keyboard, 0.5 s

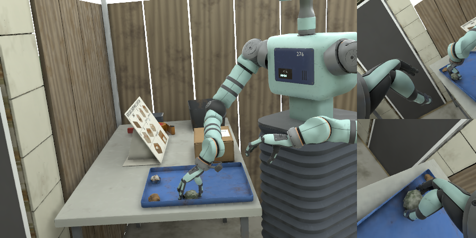R -1 639 1287, 0 100 -1, -99 0 -14, 56, tips 13 9 104, 18 87 105, 4 69 106. L 223 433 1111, -49 82 29, 87 49 7, 66, tips 12 0 105, 18 -78 107, 3 -78 105. Base. Camera 660, -2 25 97, 100 8 0

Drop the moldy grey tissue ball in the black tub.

R> x21 thumb 0 8 -1 index 0 -9 2 middle 0 -3 -1
